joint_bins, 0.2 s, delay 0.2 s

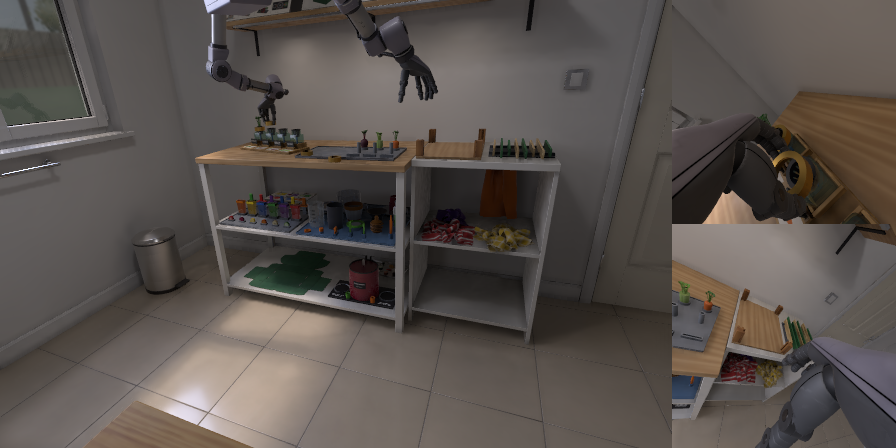R joints -42 68 107 26 -23 42, 354 -517 1131, 0 0 -100, 100 0 0, 96, tips 15 -12 123, 26 105 124, 5 106 125, -16 106 122, -40 102 103. L joints -12 15 87 -22 -80 103, 303 477 1006, 0 -1 -100, 9 -100 1, 52, tips 15 -9 125, 23 -76 126, 5 -76 125, -12 -43 56, -28 -40 51. Torso joints 784. Base. Camera -645 -1408 1206, 54 75 -37, 80 -60 -6

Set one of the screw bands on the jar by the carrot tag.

128 128 128 128 128 127 255 128 128 128 128 128 128 128 128 128 128 128 128 128 128 128 128 128 128 129 128 129 99 128 128 128 128 128 128 128 128 128 128 128 128 128 128 128 128 128 128 128
